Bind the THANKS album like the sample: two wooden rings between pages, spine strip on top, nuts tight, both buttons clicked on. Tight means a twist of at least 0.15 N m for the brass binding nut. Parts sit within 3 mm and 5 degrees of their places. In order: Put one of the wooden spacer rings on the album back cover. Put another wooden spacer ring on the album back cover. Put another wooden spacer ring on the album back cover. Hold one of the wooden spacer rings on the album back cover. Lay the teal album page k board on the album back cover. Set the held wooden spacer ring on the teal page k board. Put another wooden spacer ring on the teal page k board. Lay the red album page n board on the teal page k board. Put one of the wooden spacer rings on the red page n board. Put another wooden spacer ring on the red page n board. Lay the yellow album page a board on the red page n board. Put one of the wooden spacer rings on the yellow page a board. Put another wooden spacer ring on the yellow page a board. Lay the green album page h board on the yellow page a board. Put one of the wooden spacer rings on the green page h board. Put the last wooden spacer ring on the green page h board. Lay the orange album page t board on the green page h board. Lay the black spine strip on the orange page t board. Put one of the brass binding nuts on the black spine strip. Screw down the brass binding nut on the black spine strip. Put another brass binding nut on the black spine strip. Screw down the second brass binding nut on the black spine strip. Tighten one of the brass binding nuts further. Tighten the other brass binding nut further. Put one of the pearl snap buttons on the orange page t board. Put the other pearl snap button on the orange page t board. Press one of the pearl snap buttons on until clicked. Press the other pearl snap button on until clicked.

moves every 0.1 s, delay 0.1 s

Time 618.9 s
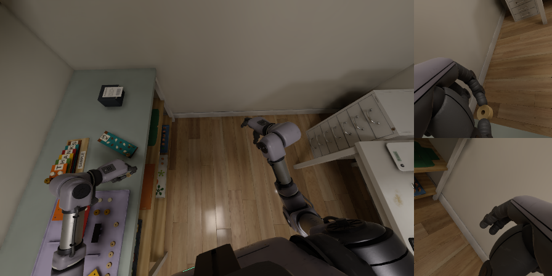C569 R553659318500600500456500590088t515496625i525598625m505599625r489540566l473537559e588648229 L406668274500600500424500435008t515471608i522440610m505456565r488458557l472460552e406636187 E483569

L480506559500506501500
L480505558500506501500
L481505554500506501500
L485504543500505501500
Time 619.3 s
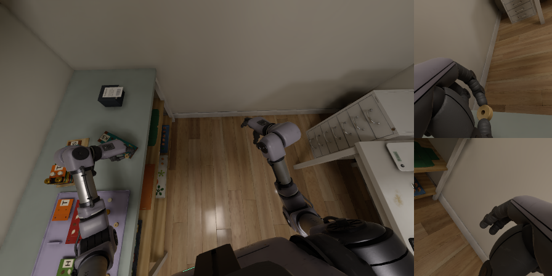C569 R553659318500600500456500590088t515496625i525598625m505599625r489540566l473537559e588648229 L398670297501600500419501441008t515471608i522440610m505456565r488458557l472460552e413635219 E483569

L489503530500503501500
L493502517500502501500
L496501510
hold
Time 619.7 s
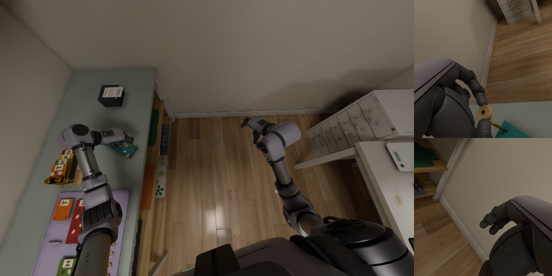C569 R553659318500600500456500590088t515496625i525598625m505599625r489540566l473537559e588648229 L394671309501600500416500446008t515471608i522440610m505456565r488458557l472460552e414629231 E483569

L499501501
hold
hold
hold
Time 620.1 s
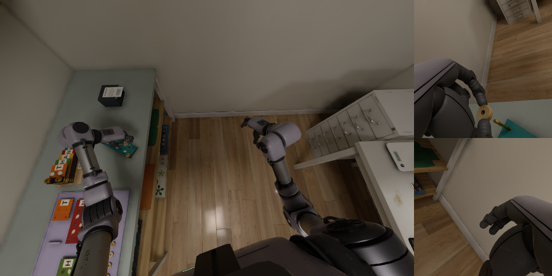C569 R553659318500600500456500590088t515496625i525598625m505599625r489540566l473537559e588648229 L394671309500600500416500445008t515471608i522440610m505456565r488458557l472460552e414629232 E483569

hold
hold
L499500499
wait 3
L500510502
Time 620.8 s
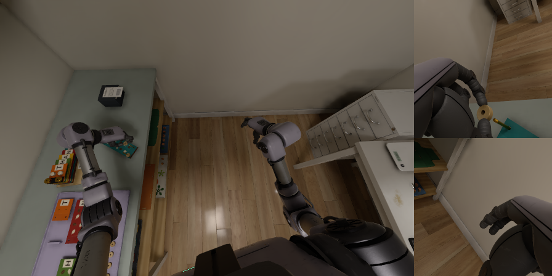C569 R553659318500600500456500590088t515496625i525598625m505599625r489540566l473537559e588648229 L394672309500600500416500445008t515471608i522440610m505456565r488458557l472460552e414629231 E483569

L500519503
L501521503
L501515501
L500515500
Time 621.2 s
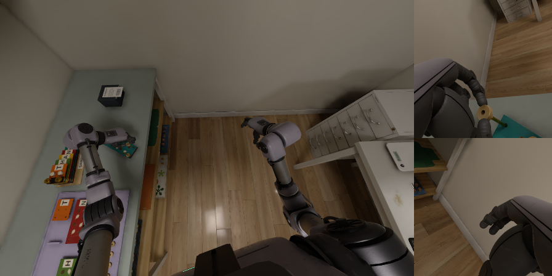C569 R553659318500600500456500590088t515496625i525598625m505599625r489540566l473537559e588648229 L394679310500600500416500445008t515471608i522440610m505456565r488458557l472460552e415629233 E483569

L499519499t502496498
L500525500
L500529500
L500524500
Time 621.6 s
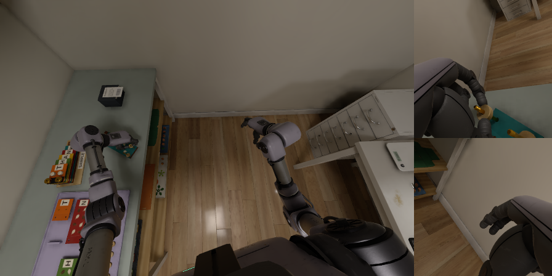C569 R553659318500600500456500590088t515496625i525598625m505599625r489540566l473537559e588648229 L394688310500600500416500445008t515471608i522440610m505456565r488458557l472460552e417628235 E483569

L500516500
hold
L500502500
hold
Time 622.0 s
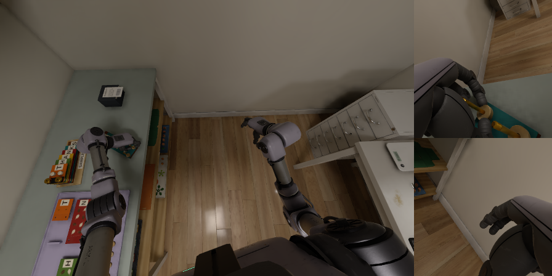C569 R553659318500600500456500590088t515496625i525598625m505599625r489540566l473537559e588648229 L394692310500600500416500445007t516470608i522441609m505456565r488458557l472460552e417628236 E483569

hold
hold
Lt501497500i500503499
Lt500499500i500501500
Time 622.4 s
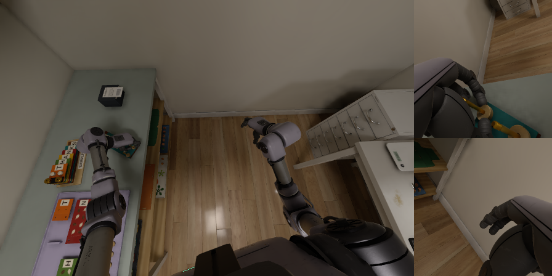C569 R553659318500600500456500590088t515496625i525598625m505599625r489540566l473537559e588648229 L394692310500600500416500445007t516471608i522441609m505456565r488458557l472460552e417628236 E483569

L500500500t500501500i500499500
hold
Lt500501500i500499500
Lt500501500i500499500
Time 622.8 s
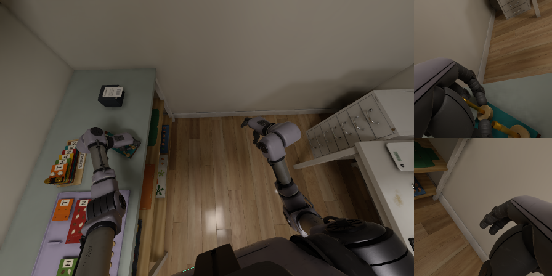C569 R553659318500600500456500590088t515496625i525598625m505599625r489540566l473537559e588648229 L394692310500600500416500445010t515472608i522439610m505456565r488458557l472460552e417628236 E483569

Lt500505500i500495500
Li501492500m500501504r500501504l500501503
Lt500503500i500494500m500500506r500501505l500501505
Lt500499500m500501507r500501506l500502505
Lm500500505r500501505l500501504
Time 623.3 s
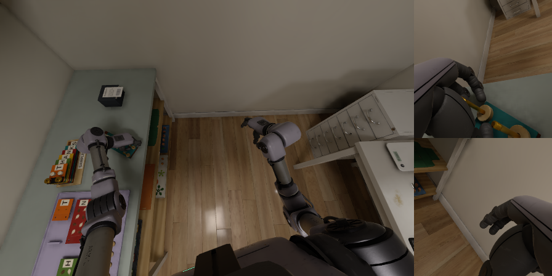C569 R553659318500600500456500590088t515496625i525598625m505599625r489540566l473537559e588648229 L394692310500600500416500445017t515476608i523432610m505456570r489459562l473462556e417628236 E483569

Lm500500503
L500498500m500500502l500500502
L500494500r500500501
L500487500
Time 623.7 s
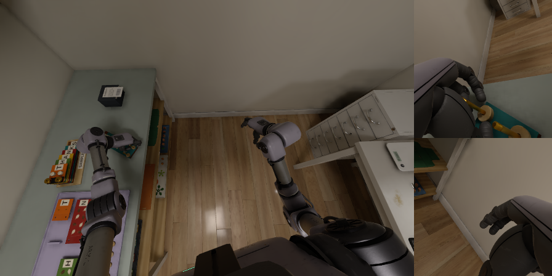C569 R553659318500600500456500590088t515496625i525598625m505599625r489540566l473537559e588648229 L394691310500600500416500445016t515475608i523432610m505457574r489460565l473462559e417628236 E483569

L500475500
L500463500
L500457500
L500456500
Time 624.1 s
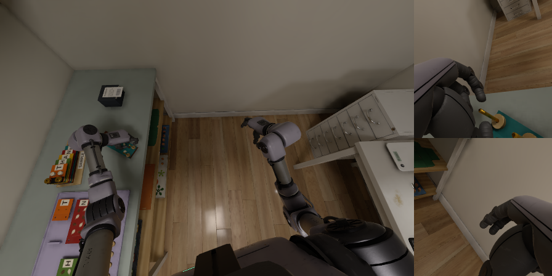C569 R553659318500600500456500590088t515496625i525598625m505599625r489540566l473537559e588648229 L394676310500600500416500445015t515475608i523432610m505457574r489460566l473462559e416629233 E483569

L500462500
L500474500
L500487500
hold
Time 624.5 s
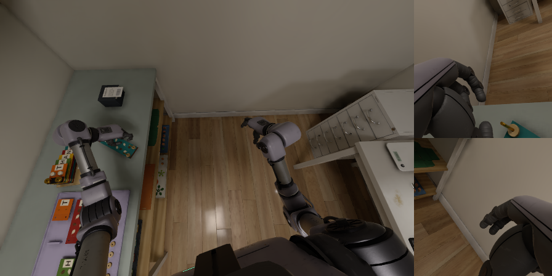C569 R553659318500600500456500590088t515496625i525598625m505599625r489540566l473537559e588648229 L394666310500600500416500445015t515475608i523432610m505457574r489460566l473462559e414628232 E483569

L500500500
hold
Lt500500501i500500501
Lt500504506i500494508m500500508
Lt499516514i501480515m500493528
Lt500530515i503469513m500467546
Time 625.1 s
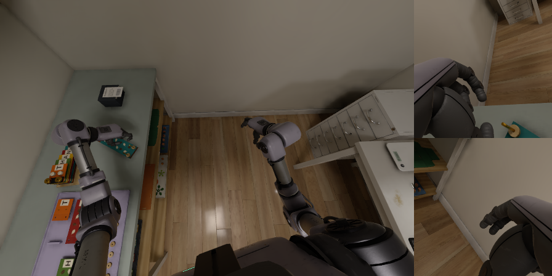C569 R553659318500600500456500590088t515496625i525598625m505599625r489540566l473537559e588648229 L394666310500600500416500445025t515480615i523424619m505457585r489460566l473462559e413628232 E483569

Lt500531508i503472505m500443540
Lt501521501i501486501m500447522
Lt500510498i501493499m500470504
Lm500487500
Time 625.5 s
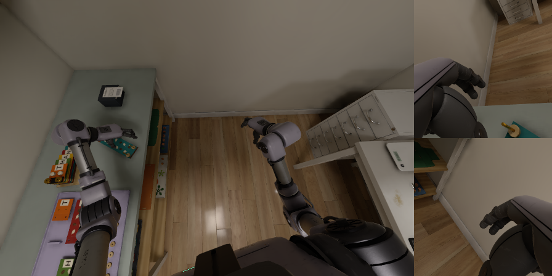C569 R553659318500600500456500590088t515496625i525598625m505599625r489540566l473537559e588648229 L394666310500600500416500445096t515512623i526395625m505398626r489460566l473462559e413628232 E483569

hold
Lm500497500
L496501493500501500500t500493502i500503501m500504500
L489503478500503500500i499505501
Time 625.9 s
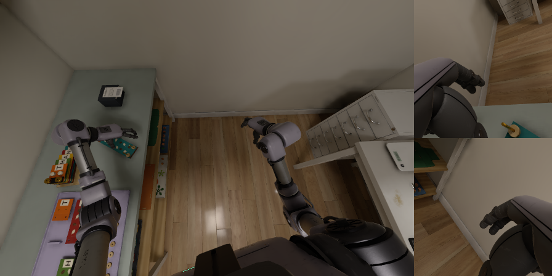C569 R553659318500600500456500590088t515496625i525598625m505599625r489540566l473537559e588648229 L393666309500600500416500446096t515511623i526395624m505395626r489460566l473462559e413628232 E483569

L481505462500506500500m500504500
L475506449500508500500t500499500m500500499
L472507444500509499500t500495501i500502501m500502500r500500499l500500499
L471508441500509499500t500501500i500501500m500501500r500500501l500500501
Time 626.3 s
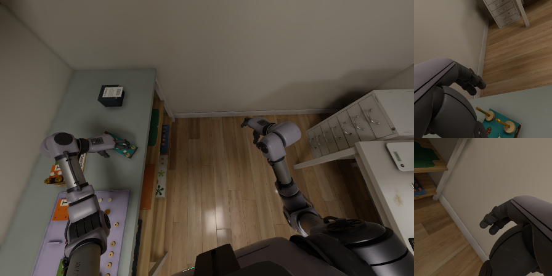C569 R553659318500600500456500590088t515496625i525598625m505599625r489540566l473537559e588648229 L384669291500600500411500454092t515505625i525399625m505398625r489460566l473462559e403629215 E483569

L471508442500509499500t500501500r500500501l500500501
L472507443499509500500t500497500i500503500m500503500r500500499l500500499
L471507442499510500500t500493501i500503501r500500497l500500497
L471507441499510499500m500503500
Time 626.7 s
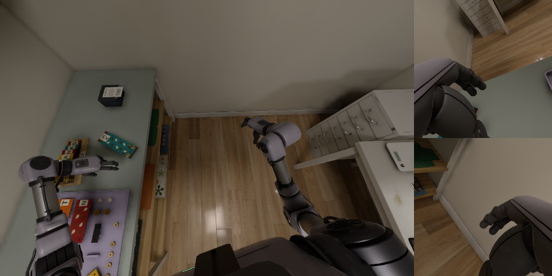C569 R553659318500600500456500590088t515496625i525598625m505599625r489540566l473537559e588648229 L373672267500600500406500467085t515502625i525402626m505401625r489460565l473462558e392623195 E483569

L471508441500509499500t500504499i500499500m500499500r500500501l500500501
L471508442500509499500i500498499
L472507443500509500500
L472507443499509500500
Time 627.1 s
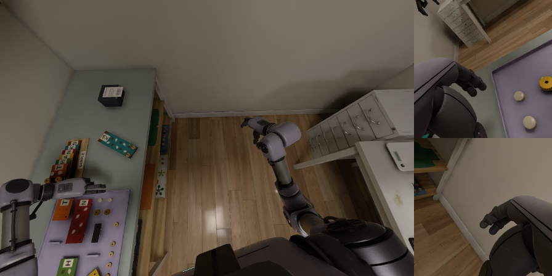C569 R553659318500600500456500590088t515496625i525598625m505599625r489540566l473537559e588648229 L361675243501600500402501479089t515505625i525402626m505401625r489460566l473462559e384611179 E483569

L472507442499509500500
L472507443499509499500
L475508449500508500500
L482509463500506500500
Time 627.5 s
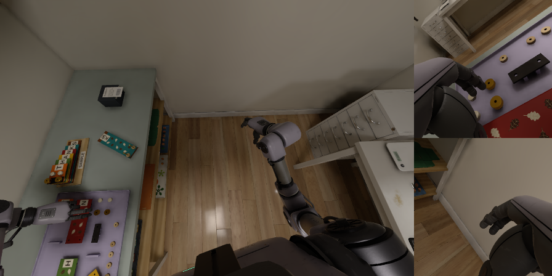C569 R553659318500600500456500590088t515496625i525598625m505599625r489540566l473537559e588648229 L349678218501600500400501493090t515505625i525401625m505401625r489460566l473462559e380603172 E483569

L490508479500504500500
L495507489
L497504494499501500500
hold
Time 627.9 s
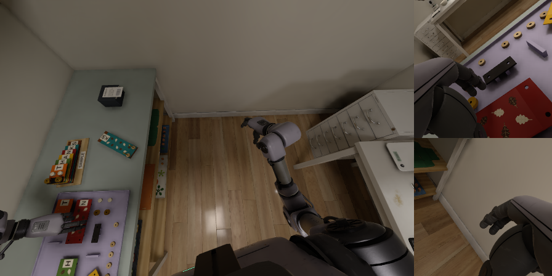C569 R553659318500600500456500590088t515496625i525598625m505599625r489540566l473537559e588648229 L347681214502600500400502495090t515505625i525401625m505401625r489460566l473462559e380603172 E483569

hold
hold
hold
L500511500
L500520501
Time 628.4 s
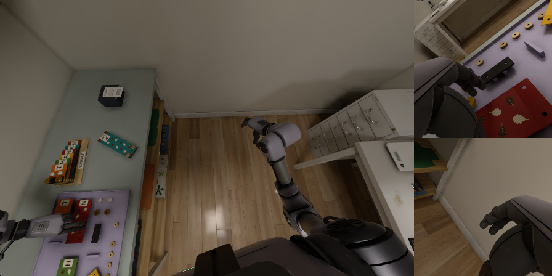C569 R553659318500600500456500590088t515496625i525598625m505599625r489540566l473537559e588648229 L347681214501600499400501495090t515505625i525401625m505401625r489460566l473462559e381605173 E483569

L501522501
L500515501
L499507500500501501500
L500502500
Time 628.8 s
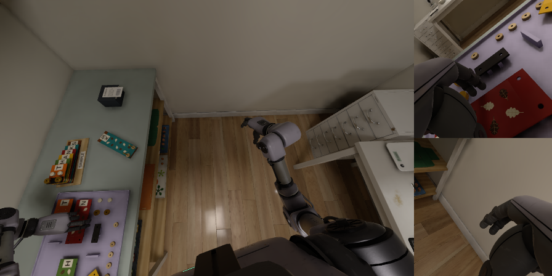C569 R553659318500600500456500590088t515496625i525598625m505599625r489540566l473537559e588648229 L347688214502600499400502495090t515505625i525401625m505401625r489460566l473462559e384611177 E483569

hold
hold
Lt500499500i500502500m500502500
Lt500495500i500505500m500505500
Lt500492500i499508500m500508500
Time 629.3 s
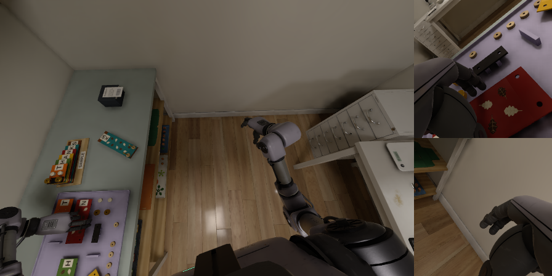C569 R553659318500600500456500590088t515496625i525598625m505599625r489540566l473537559e588648229 L347688214501600499400501496086t515504625i525404626m505403625r489460566l473462559e384611177 E483569

Lt500490500i499510500m500510500
Li500505500m500506500
Lt500497500m500502500
Lt500491501i500503501m500503500r500500498l500500498
Lt500486500i500506500m500505499r500500497
Ll500500497
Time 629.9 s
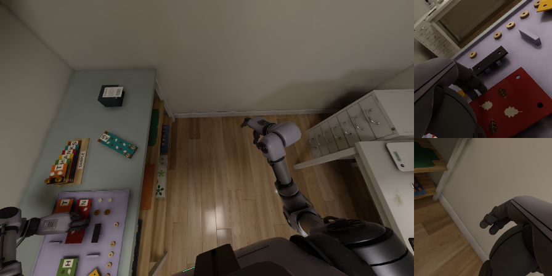C569 R553659318500600500456500590088t515496625i525598625m505599625r489540566l473537559e588648229 L347688214501600499400501496072t515496625i524410626m505410625r489460565l473462558e384611177 E483569

Lt501487500i499508500m500507500r500500497
Lm500507500r500500497l500500498
Ll500500498
Lr500500497l500500498
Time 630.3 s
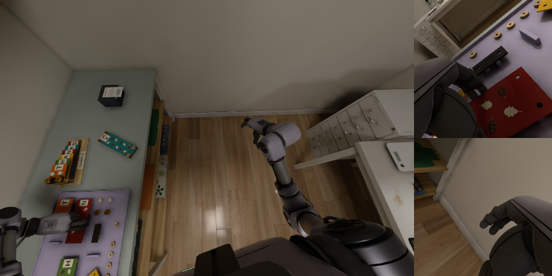C569 R553659318500600500456500590088t515496625i525598625m505599625r489540566l473537559e588648229 L347688214501600499400501496070t515496625i524410625m505410625r489460561l473462556e384611177 E483569

hold
Lr500499497l500499498
hold
hold
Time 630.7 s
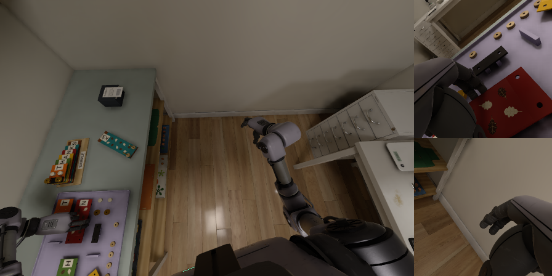C569 R553659318500600500456500590088t515496625i525598625m505599625r489540566l473537559e588648229 L347688214501600499400501496071t515496625i524410625m505410625r488459558l473462553e384611177 E483569

L500494500r500499499l500499498
L500487501500499500500
L501478508500497500500
L504473519500494500500
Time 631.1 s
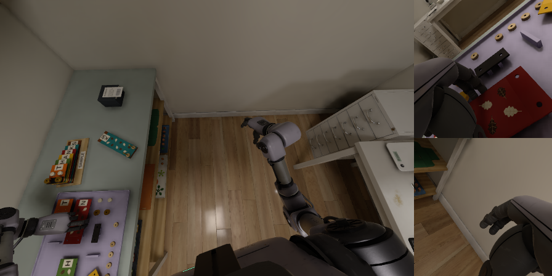C569 R553659318500600500456500590088t515496625i525598625m505599625r489540566l473537559e588648229 L347685214501600499400501495070t515496625i524410625m505410625r488458556l472461551e382607174 E483569

L508472535500489500500
L512476548500484500500
L514479555501482499500
L515481558501481499500
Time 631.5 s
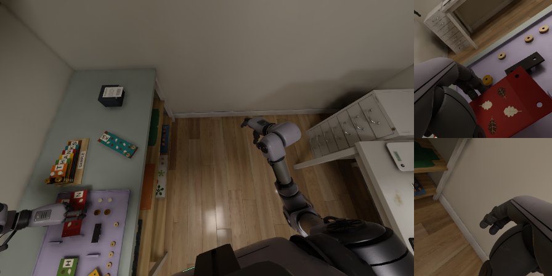C569 R553659318500600500456500590088t515496625i525598625m505599625r489540566l473537559e588648229 L350675230500600499402500478070t515496625i524411625m505410625r488458556l472461551e380604176 E483569

L514485559501481500500
L514490559500481500500
L514495560501480500500
L515498561501480500500
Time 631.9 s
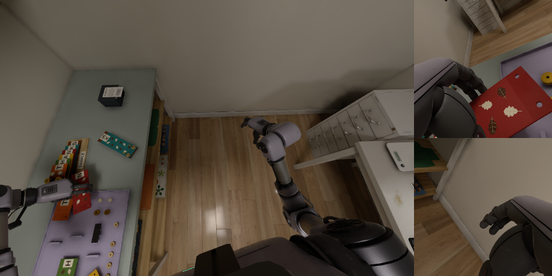C569 R553659318500600500456500590088t515496625i525598625m505599625r489540566l473537559e588648229 L356669253501600499412501453070t515496625i524411625m505410625r488458556l472461551e383612186 E483569

L515500561501480500500
L515502560500481501500
L514503560500480501500
L514505559501481501500
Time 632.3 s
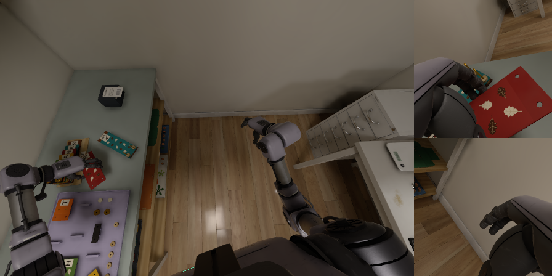C569 R553659318500600500456500590088t515496625i525598625m505599625r489540566l473537559e588648229 L362669278501600500428501431070t515496625i524411625m505410625r488458556l472461551e392622202 E483569

L514506560501481500500
L514507557501481501500
L511506546500485501500
L508505530500490501500
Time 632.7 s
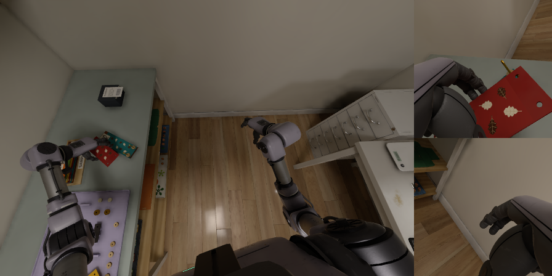C569 R553659318500600500456500590088t515496625i525598625m505599625r489540566l473537559e588648229 L368671302501600501449501414070t515496625i524411625m505410625r488458556l472461551e402626220 E483569

L504504517500494501500
L502503509501496501500
L501501504
hold
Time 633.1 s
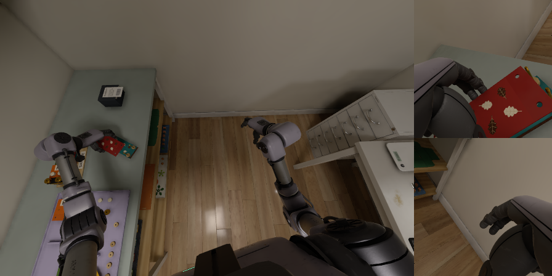C569 R553659318500600500456500590088t515496625i525598625m505599625r489540566l473537559e588648229 L369672309500600501456501410070t515496625i524411625m505410625r488458556l472461551e405627224 E483569

hold
L509501502t502487500r500499499l500499500
L518502504500500501500
L520506504
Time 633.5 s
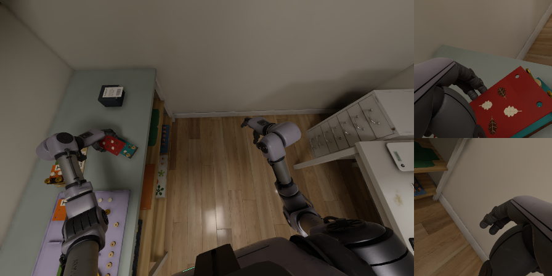C569 R553659318500600500456500590088t515496625i525598625m505599625r489540566l473537559e588648229 L373673310500600502456501410070t516496625i524411625m505410625r488457556l472460551e407628224 E483569

L513510502499500501500
L505508501
L502505500
L501503500
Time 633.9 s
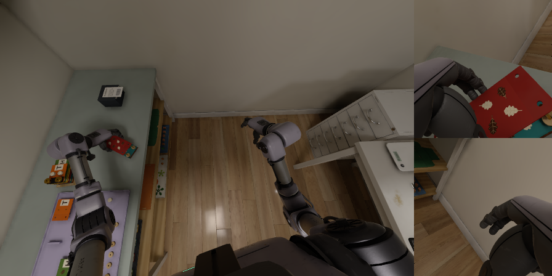C569 R553659318500600500456500590088t515496625i525598625m505599625r489540566l473537559e588648229 L376676311499600501456500410070t516496625i524411625m505410625r488457555l472460551e409630224 E483569

L501503500
hold
L500501501
L499501501
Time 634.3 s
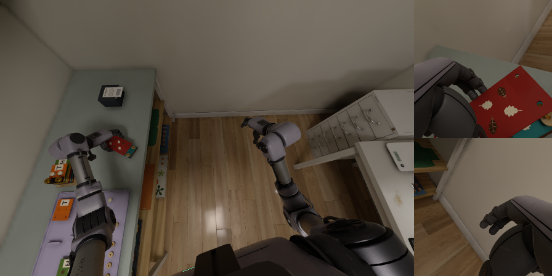C569 R553659318500600500456500590088t515496625i525598625m505599625r489540566l473537559e588648229 L376677311499600501456500410070t516496625i524411625m505410625r488457555l472460551e410630224 E483569

hold
L499500499
L499500498
L500501498
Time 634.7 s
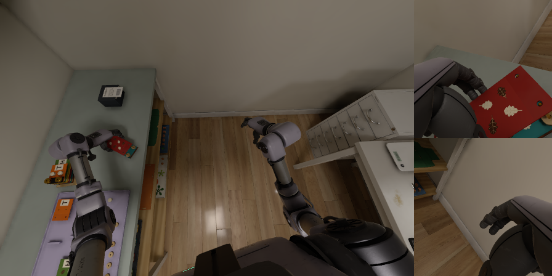C569 R553659318500600500456500590088t515496625i525598625m505599625r489540566l473537559e588648229 L376677310499600501456500410070t516496625i524411625m505410625r488457555l472460551e410630224 E483569

L502501500t500487500
L501502501
L500502501
L499503500
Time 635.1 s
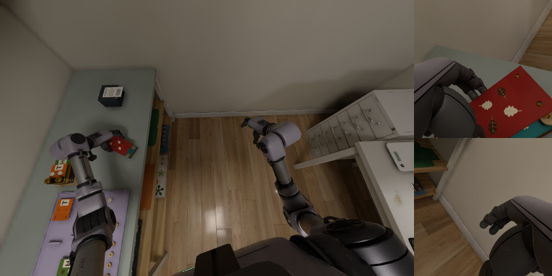C569 R553659318500600500456500590088t515496625i525598625m505599625r489540566l473537559e588648229 L376677310499600501456500410070t515496625i524411625m505410625r488457555l472460551e410630224 E483569

L500503500
hold
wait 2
L499500500
L499501501
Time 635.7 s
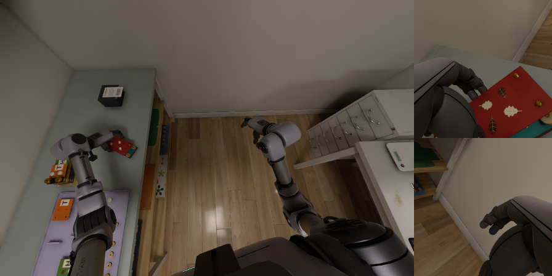C569 R553659318500600500456500590088t515496625i525598625m505599625r489540566l473537559e588648229 L376678310499600501456500410070t515496625i524411625m505410625r488457555l472460551e410631224 E483569

hold
L500501500
hold
L501501499
